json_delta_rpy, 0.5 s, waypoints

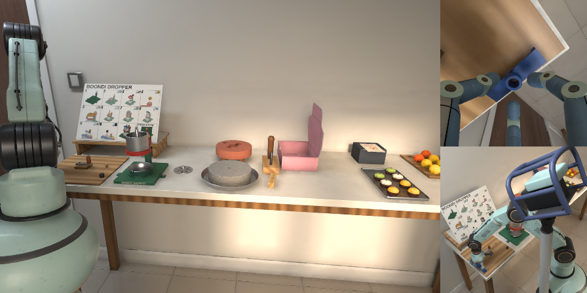R 338 384 53, 0 0 -100, -46 89 0, 40, tips 0 -28 147, 24 14 147, -24 14 146. Base. Camera -555 -659 525, 91 26 -33, 28 -96 0

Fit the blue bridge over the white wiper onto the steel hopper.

{"arm": {"position": {"x": 0.2, "y": 1.0, "z": -17.5}, "grip": 0.27, "thumb": {"thumb_x": 0.0, "thumb_y": 3.4, "thumb_z": -0.5}, "index": {"index_x": -1.9, "index_y": -1.6, "index_z": -0.2}, "middle": {"middle_x": 2.4, "middle_y": -1.5, "middle_z": 0.0}}, "base": {"forward": -0.1, "left": 0.0, "turn_left": 0.0}}
